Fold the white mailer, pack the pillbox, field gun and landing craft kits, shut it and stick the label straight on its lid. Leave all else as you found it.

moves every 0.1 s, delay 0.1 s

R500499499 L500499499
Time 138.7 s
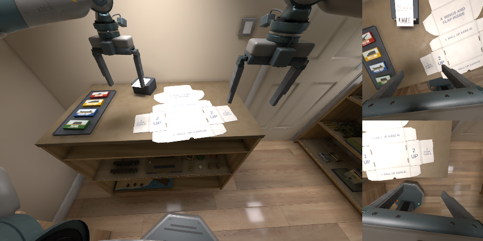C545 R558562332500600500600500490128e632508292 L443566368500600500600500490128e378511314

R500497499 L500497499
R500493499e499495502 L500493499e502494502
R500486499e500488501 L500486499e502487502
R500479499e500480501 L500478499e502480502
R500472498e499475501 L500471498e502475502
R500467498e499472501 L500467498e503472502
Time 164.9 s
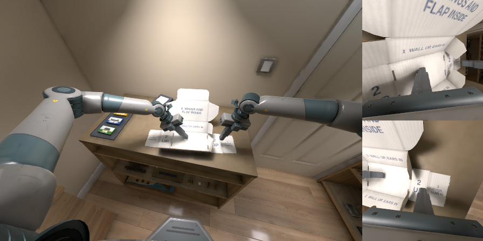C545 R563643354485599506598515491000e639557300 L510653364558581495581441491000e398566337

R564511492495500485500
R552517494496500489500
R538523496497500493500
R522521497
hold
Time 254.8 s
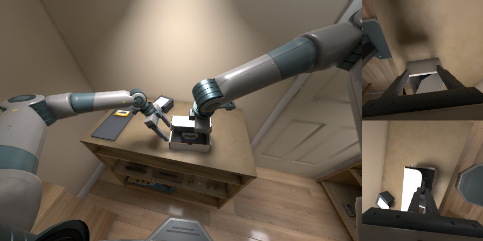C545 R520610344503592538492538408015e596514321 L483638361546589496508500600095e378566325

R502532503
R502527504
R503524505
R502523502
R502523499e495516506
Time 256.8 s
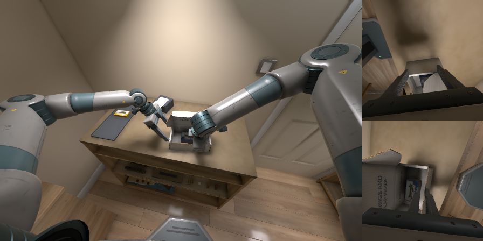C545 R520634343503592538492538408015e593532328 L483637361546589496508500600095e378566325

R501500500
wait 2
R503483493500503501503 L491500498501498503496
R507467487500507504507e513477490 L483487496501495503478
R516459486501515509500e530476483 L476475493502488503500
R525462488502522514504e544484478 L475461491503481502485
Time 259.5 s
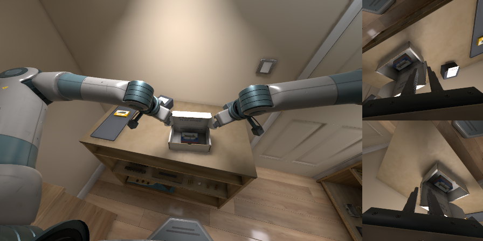C545 R545608351492587549408513463029e632531303 L481608356515587548414488549031e386547330

hold
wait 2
L500499499
R500500501 L500499501 B498500500
R500500504 L501499504 B495500500
R501499507 L501499507 B492500500
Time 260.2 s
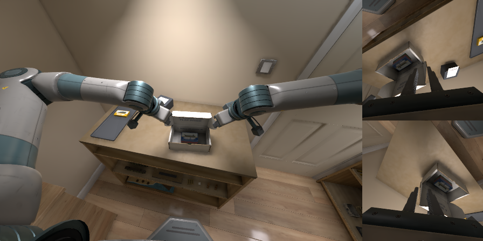C545 R545608351492587549408513463029e632531303 L481608356515587548414488549031e386547330

R501498510 L501498510 B490500500
R501499513 L501499513 B487500500
R501499516 L501499516 B486500500
R502499517 L502499517 B486500500
R502499517e498500502 L502499517 B487500500
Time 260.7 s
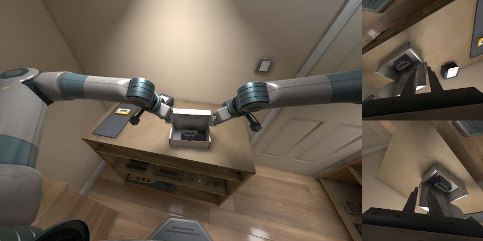C545 R546608356492587549408513463029e632532304 L481608361515587547414488549031e386548330

R502500516 L502500516 B488500500
R501500514 L501499514e502498501 B490500500
R501499510 L501499510 B493500500
R500499506 L500499507 B496500500
L500500503
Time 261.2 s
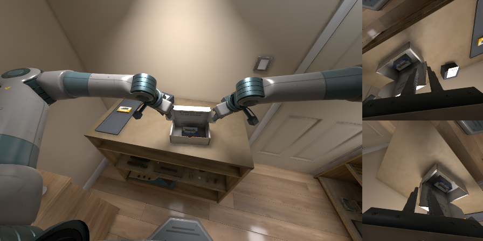C545 R546608363492587549408513463029e631532305 L482608368515587548414488549031e387548331

hold
hold
hold
hold
R502499503498495500500 L497498503499507501500
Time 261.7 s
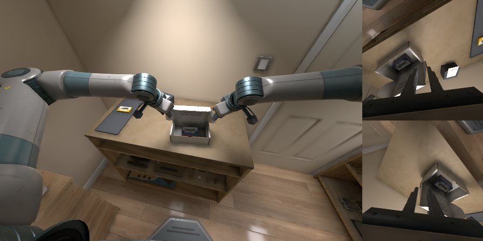C545 R546609363492587549408513463029e631532305 L482609369515587548414488549031e387548331

R504501508497491500500 L495500508497514503500
R503510513497492500500 L496509514497516503500
R501519514498495500493 L500518515498513502491
R499521512 L502521513
R498516509 L503517509
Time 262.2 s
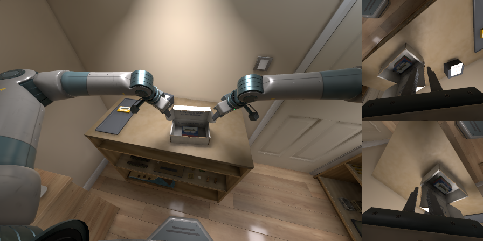C545 R547611367489588545411512455029e632534305 L481611373519588542422488562022e384549330

R499509504 L502509504500501500500
R499503501500499500478 L501504500500501500478
L500500499
L500499499500500500500
R499500499500500500500
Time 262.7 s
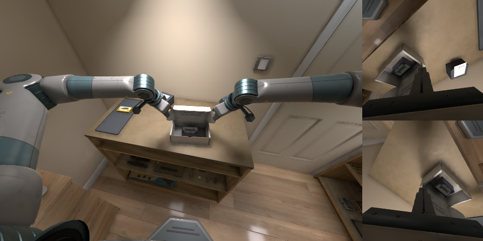C545 R547616369488589545412511454002e631537306 L481616375520589541424488564002e384552330

R499499499500501500500 L501499499499499500500
R498498500497504501500 L502498500497496500500
R496497502494508502500e489493508 L504497501494491499500
R493496502493517504500 L508496500492482498500e521494512
R489497500494526505500 L512497498493472496500e527495515
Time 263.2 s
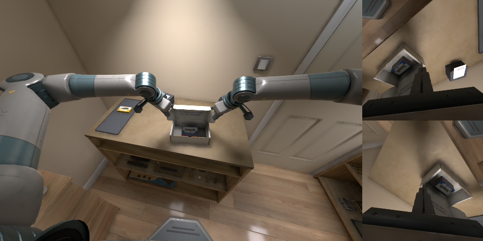C545 R546615370490590542409509459002e630536307 L482615376518590539420490559002e386551331

R486498499496532505500 L515498496495465495500
R485499498498535505500 L517499494497462495500
R485499498499533505500 L516499495498464495500
R487500498501530504500 L514500495499468496500
R491501497503520503500 L509501495502478497500
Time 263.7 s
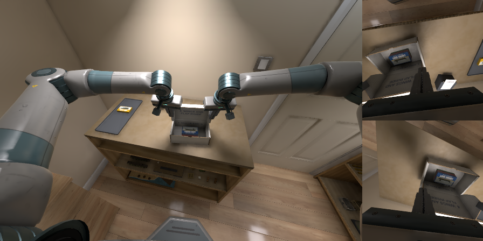C545 R541614370502592540400501502002e619534314 L488614374505592540401499516002e399550337

R495504494507511501500 L504504493506488498500
R498508490513504500500 L501508489512496498500
R499511486518502499500e497513504 L499511486518499498500e499514501
R499514484521501498500e496518506 L498514484521500498500e501519500
R499515484522500498500e492524508 L498515484522500498500e504523501
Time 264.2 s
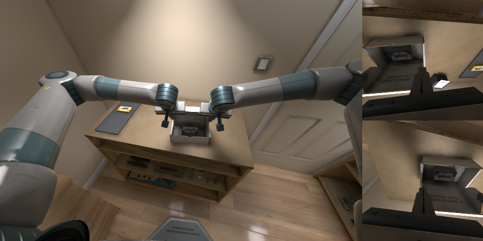C545 R539618366507582556401498515002e615538318 L490618370502582557400501502002e404555339

R499515486521499498500e492527508 L498515486521500498500e505524501
R499512488518499498500 L498512489518501499500e505523501
R500508492511499499500 L499508492
hold
R500501497502500500500 L500501497502500500500
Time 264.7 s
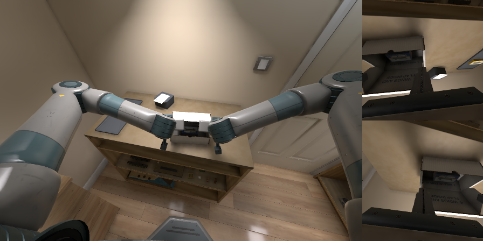C545 R539622362508568573401498513002e612545321 L489622367504568573400502504002e406562339

hold
hold
hold
R500499499500500500514
hold
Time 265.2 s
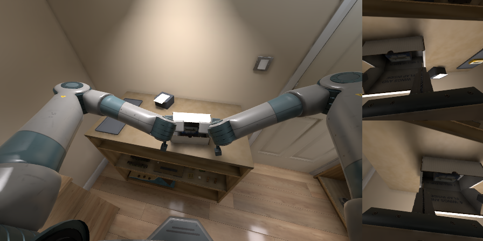C545 R539623362508567573401498513003e612546321 L489623366505568574400502504002e406563340

hold
hold
R500494494
R501486486499499500500
R510479482496493499500
R526478484490484496500e550466463
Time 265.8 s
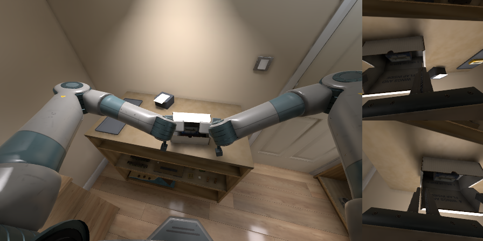C545 R539621360507568573401498512016e612546320 L489623366504568573400502504002e406563339

R534478490485475494509e567454445
R528476495482468494500e560450441
R516474499481466494509
R506472502481466494500e521450462
R501472504482467494509e506453474
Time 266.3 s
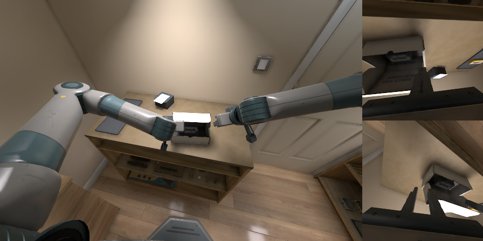C545 R549611358488584553405505470033e633525300 L489623367504568573400502504002e405563340

R499472505483468495500e496462485
R499473505483468495505e493479496
R495476505482467494500e487493510
R489480505481465493500
R480486506480464493500
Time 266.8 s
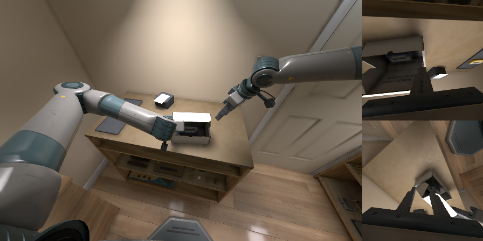C545 R549602360479594526425501434047e632515296 L489623367504568573400502504002e406563340

R471492507479463493500
R463497509479463493500
R458501510480463493503
R456504510480464493500
R457506510482467494500
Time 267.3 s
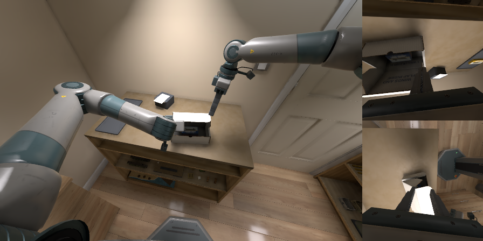C545 R535600365487598484470481406050e606521318 L489623366504568573400502504002e406563340

R463514506486475495500
R470522502492484497500
R482523498
R492518496
R498510496
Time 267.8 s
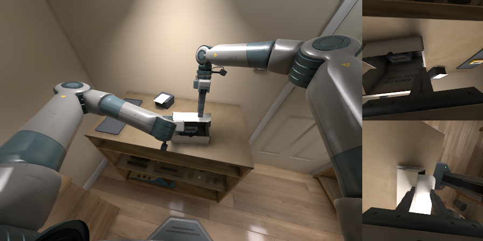C545 R524607366497595469492469405050e587529328 L489623366504568573400502504002e407563339

hold
hold
hold
hold
hold
L500498499500500500514
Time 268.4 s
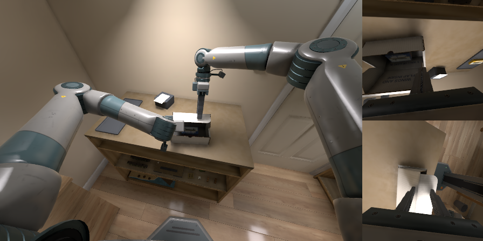C545 R524608366497595470492470405051e587529328 L489623366504568573400502504002e406563339

hold
hold
hold
R501502498501500500500 L499496495
R501505497505499500500e503495498 L497488486500502500500
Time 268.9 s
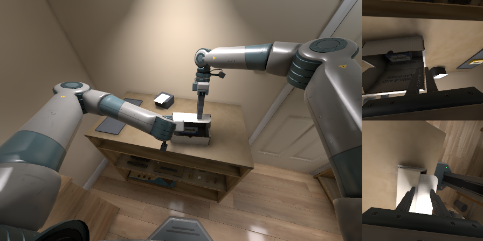C545 R524609366497595470492470405051e587529328 L489623366505568573400502504016e406562339

R501506497507499500500e506494497 L488483484499509501500e477479492
L473485489497520504500e440467476
Re501500500 L464491498495531507517e414463458
R500501498 L469499505493538508500e412468450
L480505508493542508526e428472452
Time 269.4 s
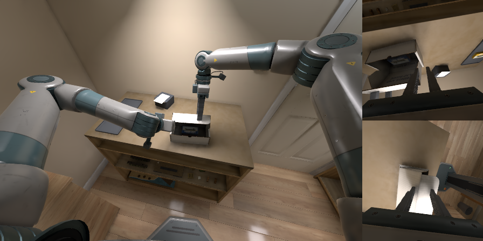C545 R524610366498597476492476403051e589527327 L480619364520572566405497532033e384551330

L492508510493543508500e452473463
L498508510493542508517e470471474
L501508510493540507500e488465486
L502507509494537506518e503462496
L502505509495533505500e514459503
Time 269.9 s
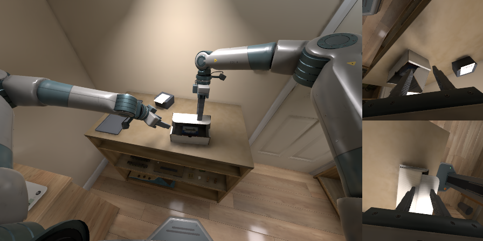C545 R524610365498597476492476403051e589527327 L477623367541581542435493576081e372542319

L501504509496530505500
L501504509497528505500e517487510
L503507508496528506510e514507513
L507512506495531506500
L514518504495532506500
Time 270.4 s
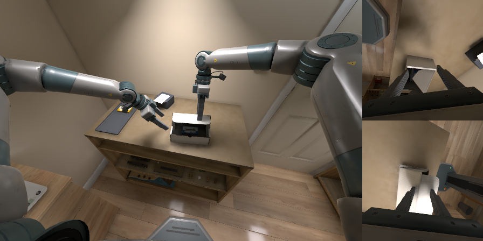C545 R524610365498597476492476403051e589527327 L477626372547586518472495596095e377532321

L523522502495531505500
L524521500496524504500
L518513498498515503500
hold
L502501498
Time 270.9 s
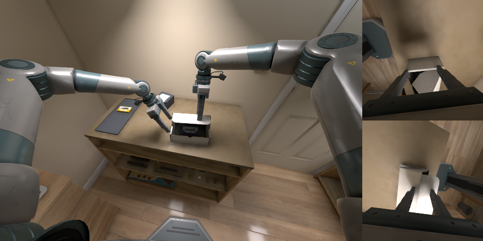C545 R524610365498597476492476403051e589527326 L484633372544590496507501600095e387542330

hold
L500499499
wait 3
R502499499 L501498499
hold
hold
L501502501500502500500
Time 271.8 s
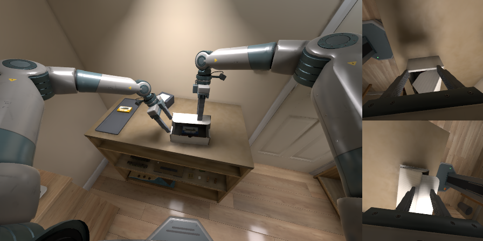C545 R524610365498597476492476403051e589527326 L485633373544590496508500600095e389542331

L500505503500503500500
L500508503
R501500498501500499500 L500510501
R500503497504501499500 L500514499
R499507495509503498500 L501517499
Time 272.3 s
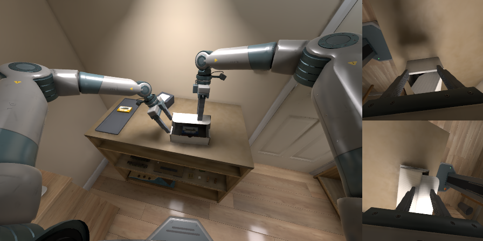C545 R524610365498597476492476403051e589527326 L484636374544590495510501599095e389544332

R499513493516503498500 L501514499501500500500
R500518492521502498497
R501520493522500498497
R501520496519500498500
R501518498515500499500
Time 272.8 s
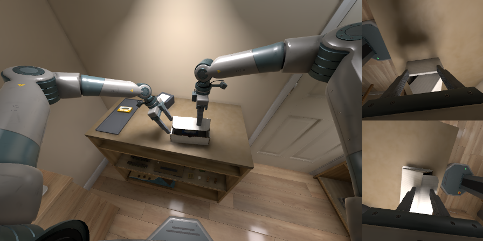C545 R524616364501600501489501401048e594522325 L485638375545589495510500599095e389547333

R501517500511500499496
R501516502508500500500
R501515503505500499500
R501516502504500499500
R501517501503500499505
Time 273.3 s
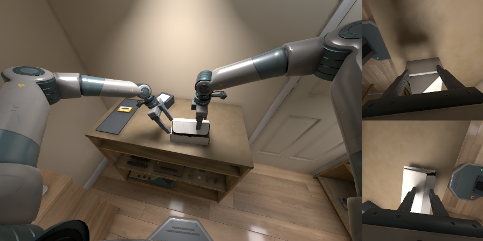C545 R524623364502599515490515402045e594521324 L485638375546589495510500599095e389547333

R501518500503500500500
R501519499503500500506
R501517498504500499500e495505503
R501515497505500499500e493503503
R501515497
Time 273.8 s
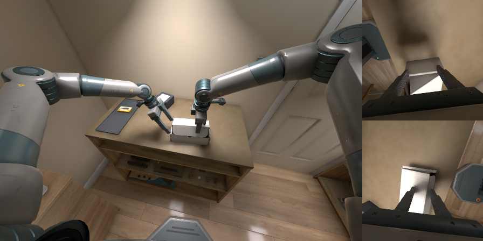C545 R524627363502598521490521403053e594523325 L485638375546589495510500599095e389547333

R501515497501500500500
R501514497499500500496
hold
hold
R501513497496500500500
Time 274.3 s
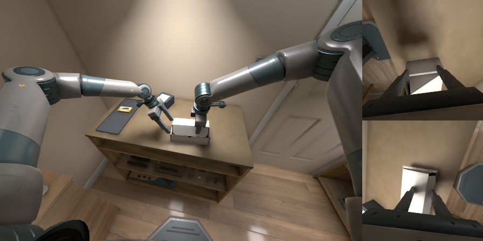C545 R524628364503597526490526404054e593521325 L485638375546589495510500599095e389547334

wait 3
R501504500493500500510
R501496502491501501500
R501493504493501501500
R501493505498501500490
R501495506505500499485
R501498507509500499500
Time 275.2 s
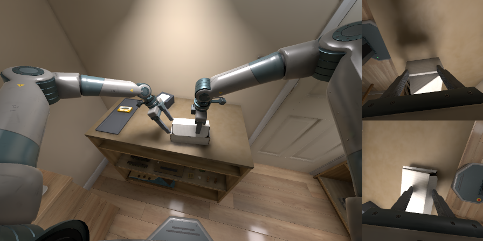C545 R524626364502598520489520403054e594521324 L485637375546589495510500599095e389547333

R501500506508500499500
hold
hold
hold
hold
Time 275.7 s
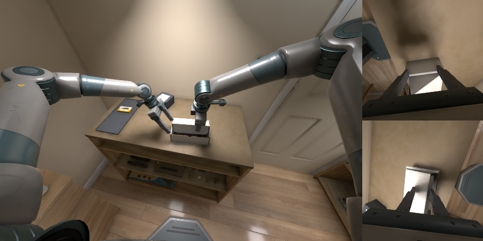C545 R524626365503596527489528404048e593520325 L485638375546589495510500599095e389547333

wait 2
R501505501503500500500
R501509500504500500500e496503502
R501512498502500500500
R500511497500500500503
R500511497497500500500
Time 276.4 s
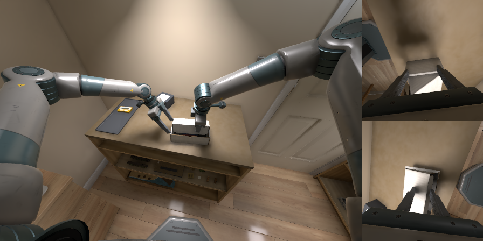C545 R524628364503595530490530405049e592521325 L485638375546589495510500599095e389547333

R500509497495500500500
R501507498495500500497
R500505499496500501512
R498504495492501501500
R496504491487501501507
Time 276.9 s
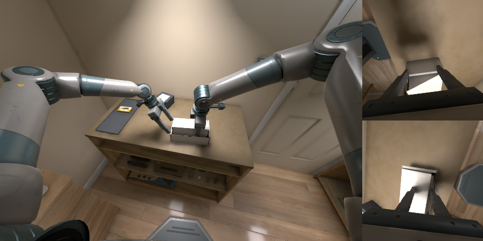C545 R524630363503597525490526404064e592523325 L485637375546589495510500599095e389547333

R495503488484500502500
R495505487483500502493
R497508489485499502500
R499510492487500502497
R500512495490499502500
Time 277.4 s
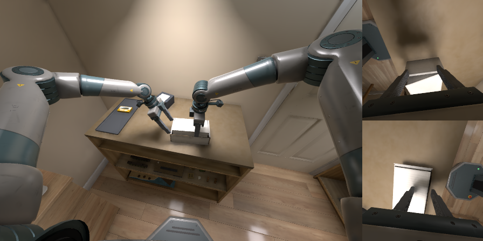C545 R522632359502600508489508401057e592526326 L485637375546589495510500599095e389547333

R501512497492500501500 L498509499
R501512499493500501500 L492493503506502504500e499485498
R501510499493500501500 L484477510512503505487
R501507499 L476472526519504506500
R501501499497500501496 L471474541522505506475
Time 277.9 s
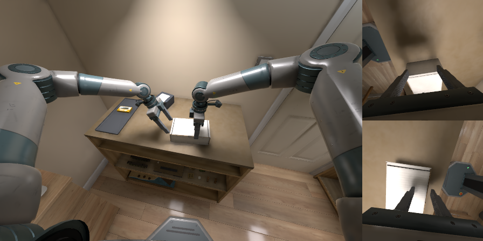C545 R522636358500600496489496401053e592532327 L482636375544590498512496599094e388544331

R503489502497501504500 L467486552524506506500
R505477507496503509489e519500494 L466492560524506506487e495498496
R508473515494505516500 L465496563524506506500e495501497
R510476519492507523491 L466495563524506506487e497504499
R512483522490508527500 L465495563525506506500e496509499
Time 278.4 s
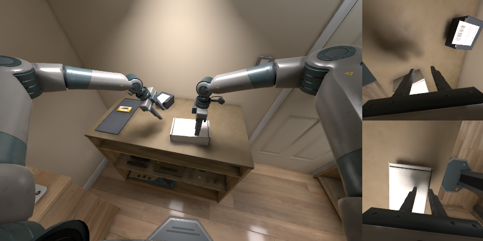C545 R523631360491599491487490401039e598533325 L470629396538589524521467592056e384538327

R513486524489509530490 L466496563525506506489e498510500
R513487525489509530500 L467498561524505505500
R513487526490509530490 L471502558523505505500
R513487525490509530500 L482513549520504504500
R514487525490509530490 L494523538516504504500
